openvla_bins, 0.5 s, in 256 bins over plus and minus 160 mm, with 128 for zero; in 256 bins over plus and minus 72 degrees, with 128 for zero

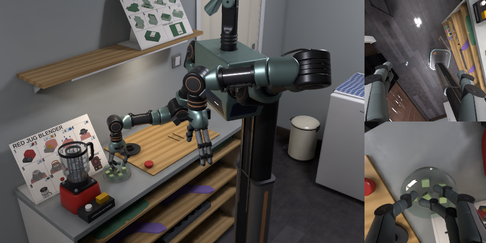R -315 219 1947, 2 89 46, -86 25 -45, 16, tips 0 -24 146, 12 23 147, -12 -6 136. L 48 87 1244, 2 89 46, -34 -43 84, 126, tips 0 75 145, 12 -74 147, -12 -74 147. Base. Camera 1158, -2 -89 -46

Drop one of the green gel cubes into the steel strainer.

127 129 127 128 128 128 32 128 128 128 128 128 128 128 128 128 128 128 128 128 128 128 255 128 128 128 128 128 128 128 128 128 128 128 128
